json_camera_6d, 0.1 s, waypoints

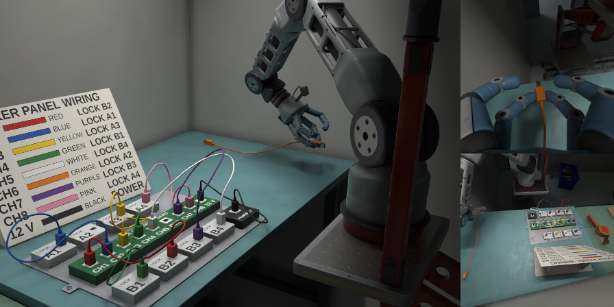R 261 -46 1530, 66 72 -20, -60 35 -72, 46, tips 18 -30 130, 18 31 129, -18 19 146, -18 -8 143. Base. Camera 533, 1 -95 -31
{"arm": {"position": [0.261, -0.046, 1.530], "rotation": [0.453, -0.599, -0.660, -0.595, 0.348, -0.724], "gripper": 0.046, "thumb": [0.018, -0.030, 0.130], "index": [0.018, 0.031, 0.129], "middle": [-0.018, 0.019, 0.146], "ring": [-0.018, -0.008, 0.143]}, "base": [0.000, 0.000, 0.000]}

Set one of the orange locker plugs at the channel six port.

{"arm": {"position": [0.243, -0.054, 1.502], "rotation": [0.443, -0.525, -0.727, -0.656, 0.362, -0.662], "gripper": 0.046, "thumb": [0.018, -0.030, 0.130], "index": [0.018, 0.031, 0.129], "middle": [-0.018, 0.006, 0.141], "ring": [-0.018, 0.004, 0.137]}, "base": [0.000, 0.000, -0.001]}
